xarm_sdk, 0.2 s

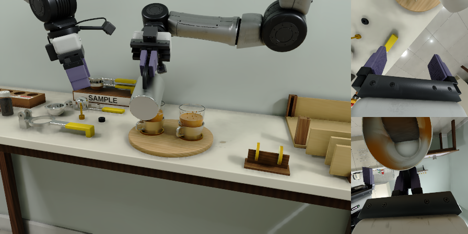R 62 102 205, -80 -15 -58, 18 -98 0, 10. L 20 255 175, 13 -23 -97, -86 -51 0, 94. Base. Camera -586 -129 331, 91 22 -34, 25 -97 4
right.set_servo_cartesian([61.8, 101.7, 205.1, -179.9, 54.6, 10.5])
right.set_gripper_position(88)
left.set_servo_cartesian([19.9, 254.5, 175.1, 179.8, -15.2, -59.4])
left.set_gripper_position(847)
base.move(0.0, 0.0, 0.0)

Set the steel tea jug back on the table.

right.set_servo_cartesian([46.6, 99.4, 194.6, -179.4, 45.4, 10.8])
right.set_gripper_position(0)
left.set_servo_cartesian([19.2, 254.4, 175.1, 179.8, -15.2, -59.4])
